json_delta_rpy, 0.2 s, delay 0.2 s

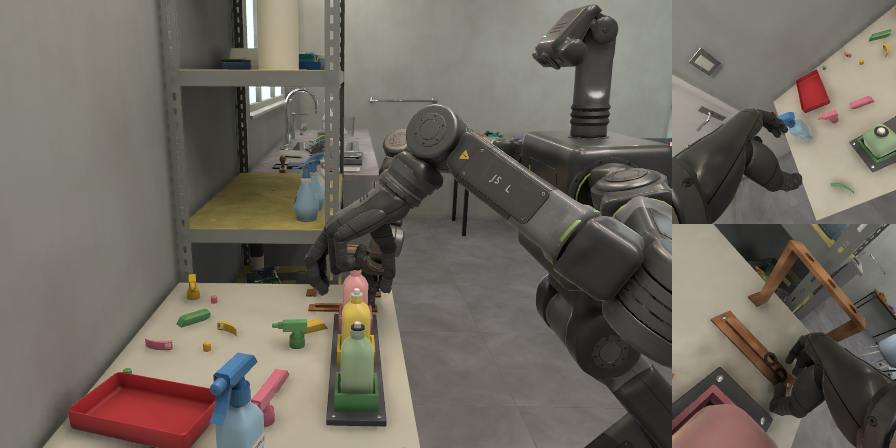R 397 -242 16, 0 0 -100, 25 -97 0, 20, tips 17 22 107, 17 71 107, 6 43 74, -10 40 66, -21 39 60. L 429 328 292, 0 0 -100, -100 0 0, 68, tips 15 -5 124, 24 -88 125, 6 -89 125, -10 -40 66, -22 -39 59. Base. Camera 436 1033 564, 3 -96 -26, -100 -3 0

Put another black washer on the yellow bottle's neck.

{"right": {"position": {"x": -0.2, "y": 0.5, "z": -0.1}}}
